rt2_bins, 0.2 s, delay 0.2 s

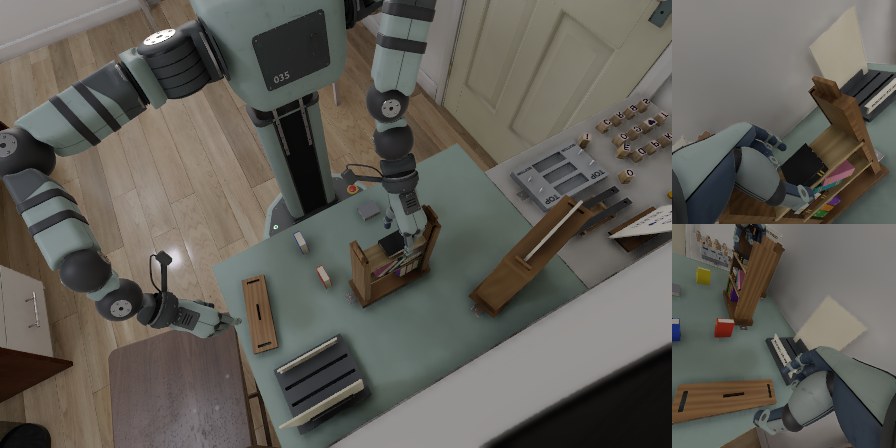R 441 -357 141, -17 25 -95, 81 58 1, 38, tips 13 5 104, 13 74 105, 5 37 62, -8 34 55. L 493 18 201, 0 -17 -99, -100 -1 0, 38, tips 12 -4 105, 12 -73 105, 6 -36 62, -8 -34 55. Base. Camera 748 -182 891, -44 14 -89, 46 88 -9

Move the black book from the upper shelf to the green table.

0 128 128 128 128 128 128 135 128 128 128 128 128 128 128 128 128 128 128 128 128 128 125 128 128 129 134 128 128 128 128 128 128 128 128 128 128 128 128 128 128 128
